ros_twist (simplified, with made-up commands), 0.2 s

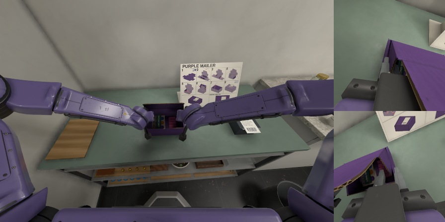R 491 -88 997, 62 2 -78, -10 -99 -11, 28. L 520 113 959, 64 2 -77, 10 -99 6, 6. Base. Head 0 49. Camera 128 1 1455, 66 0 -75, 0 -100 0

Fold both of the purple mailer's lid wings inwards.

right_twist: {linear: {x: 0.002, y: -0.103, z: 0.042}, angular: {x: 0.90, y: 0.61, z: -0.04}}
right_gripper: {position: 0.028}
left_twist: {linear: {x: 0.000, y: 0.000, z: 0.000}, angular: {x: 0.00, y: 0.00, z: 0.00}}
left_gripper: {position: 0.000}
cmd_vel: {linear: {x: 0.000, y: 0.000}, angular: {z: 0.00}}
head: {pan: 0.00, tilt: 0.00}
